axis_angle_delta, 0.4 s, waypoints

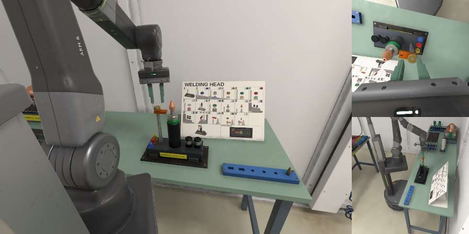R 357 -197 273, 0 0 -100, 16 99 0, 28. Base. Camera -247 -154 504, 87 -16 -46, -22 -97 -6

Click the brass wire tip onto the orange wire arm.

position: -3.9 -6.8 3.0; rotation: -0.03 0.00 1.00 12.3; gripper: 2.4
base: 0.0 0.0 0.0
